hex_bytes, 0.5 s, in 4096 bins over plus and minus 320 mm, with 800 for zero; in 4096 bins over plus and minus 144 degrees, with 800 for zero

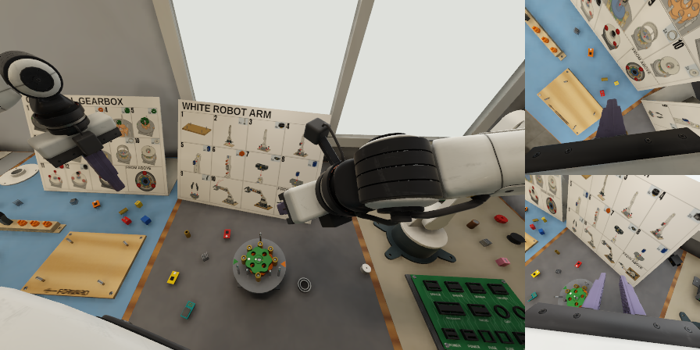R 62 343 264, -23 83 50, 92 2 39, 33. L -366 359 343, 1 100 2, 54 -3 84, 0. Base. Head 18 44. Camera 494, 0 69 72, 100 0 0

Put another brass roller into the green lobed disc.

800800800800800800BED86D7C986A76E7BF67BC7F800800800800800
